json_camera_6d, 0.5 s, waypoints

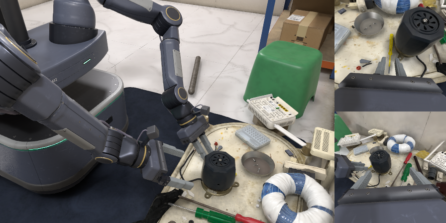R 45 157 794, 85 33 40, 16 58 -80, 110. L 137 144 990, 51 86 11, -63 45 -63, 26. Camera 790, 0 -81 -58
{"right": {"position": [0.045, 0.157, 0.794], "rotation": [0.495, -0.749, -0.441, 0.157, 0.576, -0.803], "gripper": 0.110}, "left": {"position": [0.137, 0.144, 0.990], "rotation": [0.595, -0.249, -0.765, -0.625, 0.455, -0.634], "gripper": 0.026}}

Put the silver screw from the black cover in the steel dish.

{"right": {"position": [0.045, 0.158, 0.794], "rotation": [0.495, -0.749, -0.441, 0.156, 0.576, -0.803], "gripper": 0.110}, "left": {"position": [0.127, 0.048, 0.934], "rotation": [0.596, -0.247, -0.764, -0.626, 0.453, -0.635], "gripper": 0.020}}
